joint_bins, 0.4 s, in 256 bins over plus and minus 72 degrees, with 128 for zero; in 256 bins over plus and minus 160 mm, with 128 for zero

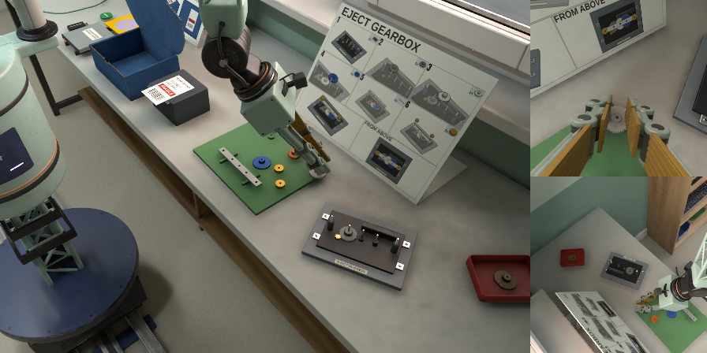R joints -46 52 128 0 -34 0, 568 560 48, 39 41 -82, 72 -69 0, 21. Torso joints 159. Camera 1051 0 757, -53 44 -72, 64 77 0

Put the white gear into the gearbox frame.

128 129 128 128 127 128 31 128
